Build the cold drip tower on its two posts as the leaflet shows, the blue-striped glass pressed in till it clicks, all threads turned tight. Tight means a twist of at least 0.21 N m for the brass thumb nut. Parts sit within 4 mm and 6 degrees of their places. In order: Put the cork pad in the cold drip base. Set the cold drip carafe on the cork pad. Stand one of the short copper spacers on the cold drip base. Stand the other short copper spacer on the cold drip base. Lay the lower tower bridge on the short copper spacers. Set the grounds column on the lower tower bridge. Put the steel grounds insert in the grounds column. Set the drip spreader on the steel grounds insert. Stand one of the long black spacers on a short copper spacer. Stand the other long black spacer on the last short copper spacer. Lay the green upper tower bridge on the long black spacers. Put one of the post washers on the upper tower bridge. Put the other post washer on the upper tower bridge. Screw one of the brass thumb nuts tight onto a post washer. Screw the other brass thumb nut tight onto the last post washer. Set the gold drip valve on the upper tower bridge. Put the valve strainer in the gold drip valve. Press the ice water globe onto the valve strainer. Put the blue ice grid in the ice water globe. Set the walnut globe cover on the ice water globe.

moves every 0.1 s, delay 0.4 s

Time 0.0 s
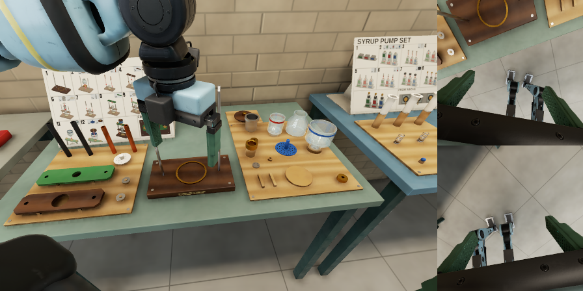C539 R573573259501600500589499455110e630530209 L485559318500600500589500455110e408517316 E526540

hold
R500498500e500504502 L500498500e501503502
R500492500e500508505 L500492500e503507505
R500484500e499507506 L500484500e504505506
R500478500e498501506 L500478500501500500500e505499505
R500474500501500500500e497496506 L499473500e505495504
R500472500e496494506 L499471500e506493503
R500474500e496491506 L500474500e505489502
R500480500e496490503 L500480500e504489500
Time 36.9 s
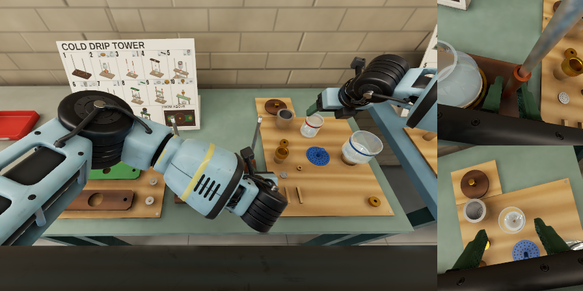C555 R581610359500590544600500500076e627546275 L522629319500570571600500500037e453560301 E500555

L495481476
L486476470e495490503
L473480470499499500500e485490505
L460488476e474493505
L450496485e463495504
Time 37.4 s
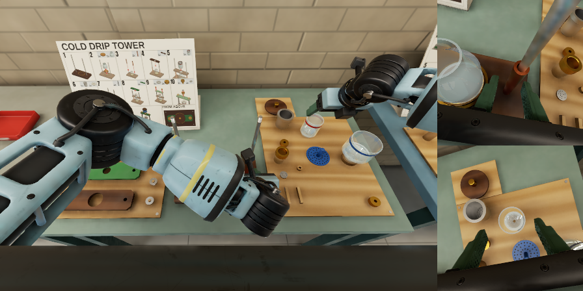C555 R581610359500590544600500500076e627546275 L521624313500570571600500499037e452559301 E500555

L447500492e457494503
L446503499e453493500
L446503504e448489497
L447503510e445484494
L448504514e444483489
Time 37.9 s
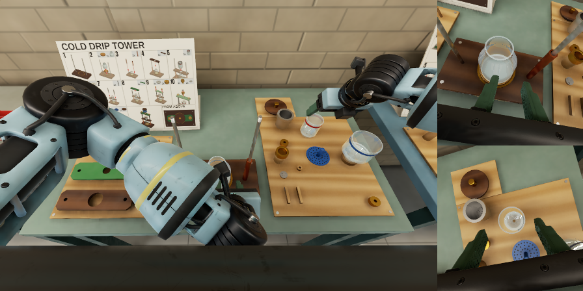C555 R581610360500590545600500500076e627546275 L502619302500571571600500500037e437554303 E500555

L450504519e442485483
L453503523e436495474
L454504528e434506464
L456505531e440508460
L459504535
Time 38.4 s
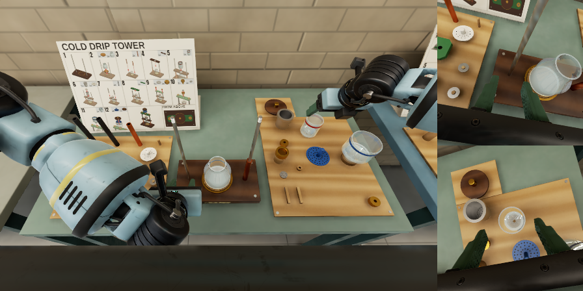C555 R581610359500590544600500500076e627546275 L473621307500571571600500500037e406547298 E500555

L461504537e466496470
L464501539e474497474
L465500537e481494480
L470497531e488491487
L478496522
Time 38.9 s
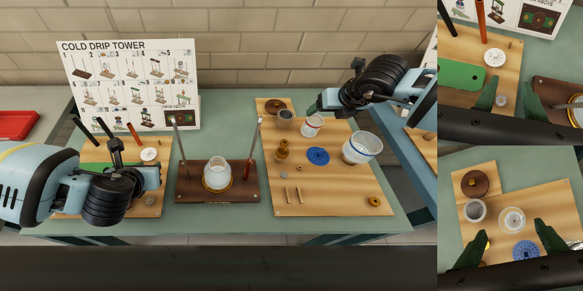C555 R581610359500590545600500500076e627546275 L449623325499571571600501500037e379548279 E500555

L488496512
L496498505
L500500501
hold
hold
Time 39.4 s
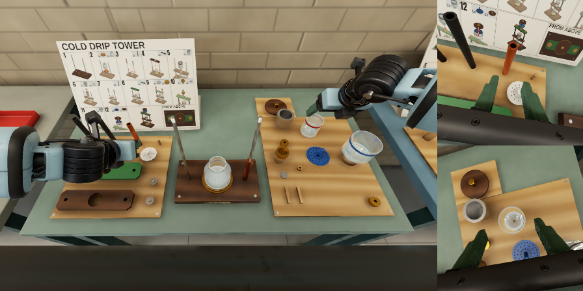C555 R581610359500590544600500500076e627546275 L433622341499571570600501500037e372544272 E500555

L500505506
L499513515
L498519521
L499521523500500499500
L499518520e512507512
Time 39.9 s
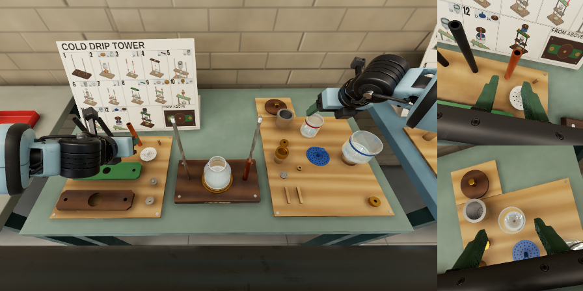C555 R581610359500590545600500500076e627546275 L433622342499571571600500500037e372545273 E500555

L500514515
L500509510
hold
hold
L500500500500500500463
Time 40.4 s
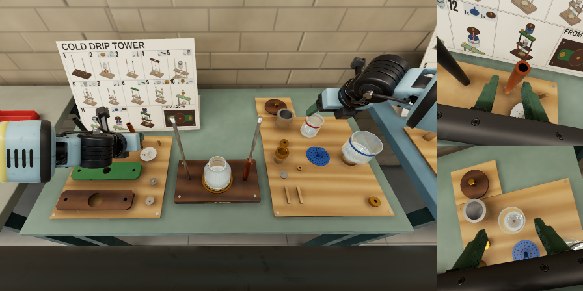C555 R581610359500590544600500500076e627546275 L432632353500571571600500500037e378549279 E500555

L500500500
hold
hold
hold
L500492500
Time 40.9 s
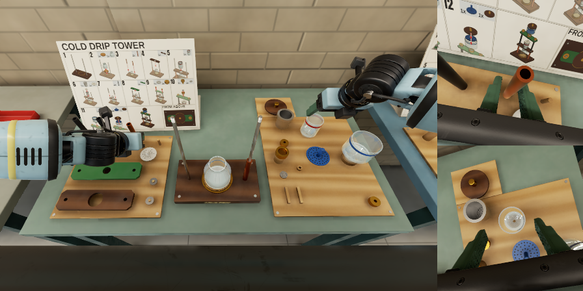C555 R581610359500590544600500500076e627546275 L432633354500571571600499500015e379550279 E500555

L500480500
L501467499
L503459497e492475494
L507455493e493474494
L512453488e496475495
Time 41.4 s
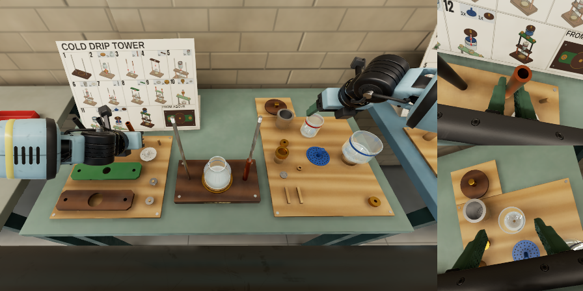C555 R581610359500590544600500500076e627546275 L432629354500571571600500500015e378548279 E500555

L518453484e499477497
L522454482e501478499
L524456481e505479502
L526458480e508478505
L528459479e512478508
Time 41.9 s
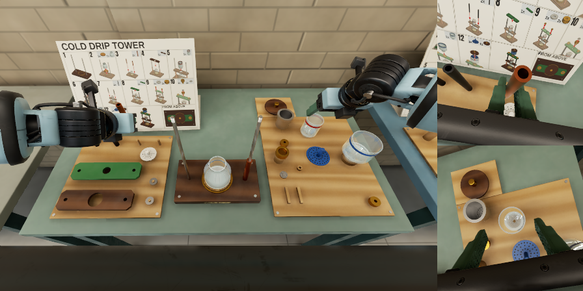C555 R581610359500590545600500500076e627546275 L437605349500571571600500500014e375535276 E500555

L529461478500500501500e515477509
L529459479e517473509
L529461478e519474509
L530460479e522473509
L531461479e526469508
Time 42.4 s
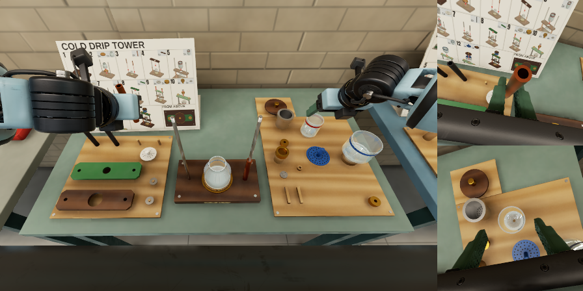C555 R581610360500590545600500500076e627545275 L453580337499571571600501500014e379523278 E500555

L533466478
L536473477
L532483480
L524493486
L514499492
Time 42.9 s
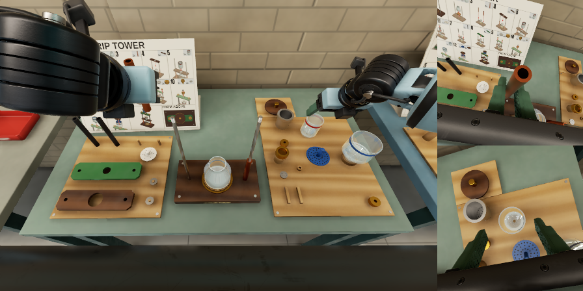C555 R581610359500590544600500500076e627546275 L470560324499571571600501501014e392507283 E500555

L506500497
hold
hold
hold
L500501501
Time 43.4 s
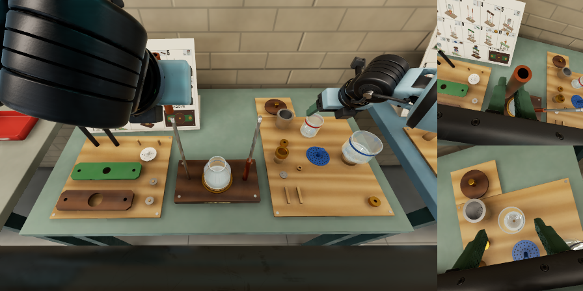C555 R581610359500590544600500500076e627546275 L479557319499571571600501501014e403502287 E500555

L499503501
L499505501
L500505501
L500505501
L500505500
L500505500
L500505500
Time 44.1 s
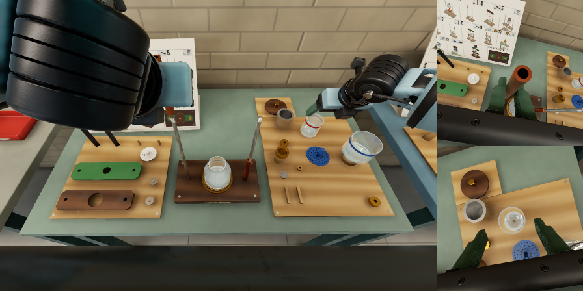C555 R581610359500590544600500500076e627546275 L479558319499571571600501501014e403503287 E500555

L500505500
L500505499
L500505500
L500504500
L500504500
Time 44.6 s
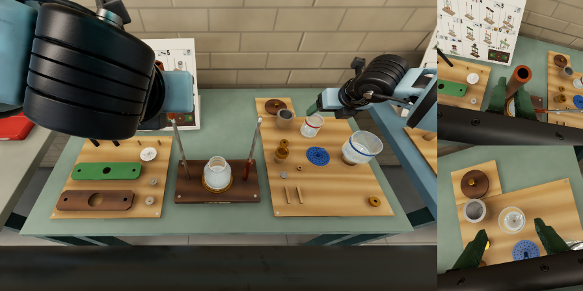C555 R581610359500590544600500500076e627546275 L479561319499571571600501501014e404505289 E500555

L500505500
L500505500
L500505500
L499504500
hold
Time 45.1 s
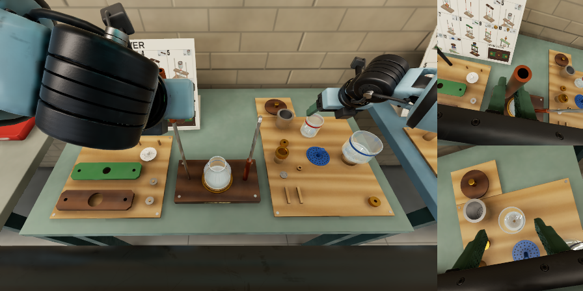C555 R581610359500590544600500500076e627546275 L479564319499571571600501501014e404506289 E500555

hold
hold
L500508500
L500521500
L500535500
